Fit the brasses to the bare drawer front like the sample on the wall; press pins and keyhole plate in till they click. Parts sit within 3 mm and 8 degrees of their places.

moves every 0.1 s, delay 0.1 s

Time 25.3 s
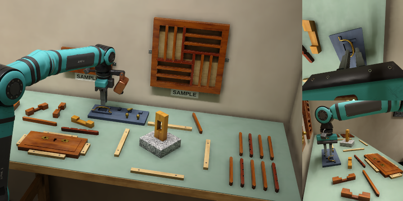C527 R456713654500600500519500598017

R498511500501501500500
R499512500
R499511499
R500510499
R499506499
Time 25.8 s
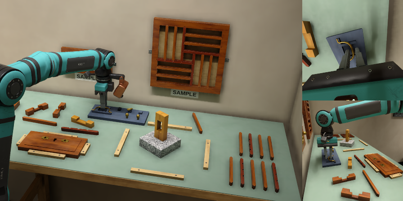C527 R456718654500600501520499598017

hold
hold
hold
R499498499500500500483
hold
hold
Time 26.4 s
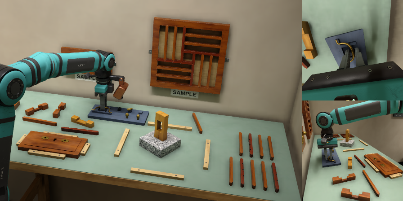C527 R456719654500600501520499598008

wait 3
R500493499500498500500
R499486497500494500500
R496478492500484500500
R492475485500474500500
R488477477500467500500
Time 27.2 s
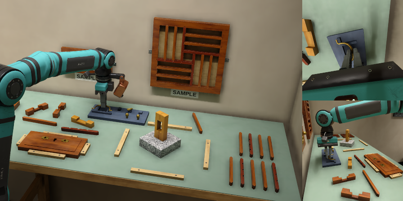C527 R456716654500600500513500599007

R485481471500464500500
R483486467500463500500
R482490466500462500500
R481493466500462500500
R481495466500462500500
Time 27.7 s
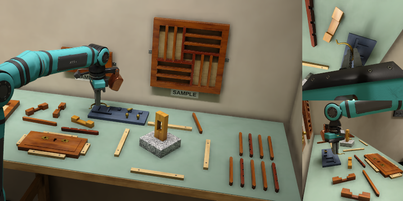C527 R450709643500600500463500593007

R481496465500462500500
R482498465500463500500
R482498465500463500500
R482498465500463500500
R482499465500462500500
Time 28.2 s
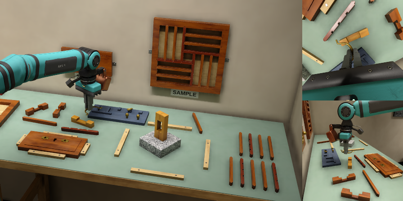C527 R442708629500600500420500560007

R481498465500462500500
R482499465500462500500
R481499465499462500500
R482499465499462500500
R482498465500462500500
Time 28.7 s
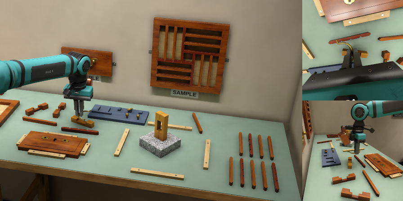C527 R434708615500600500400500508007

R482498466500463500500
R481499465500463500500
R481499466500463500500
R482500465500462500500
R482499465500462500500
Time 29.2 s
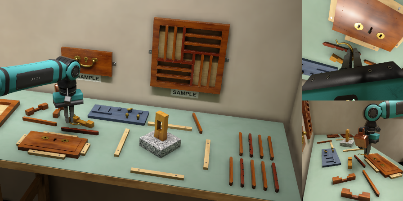C527 R426708601500600500411500455007

R482500465500462500500
R482501465500462500500
R482502466500462500500
R483504466499463500500
R484506469499465500500
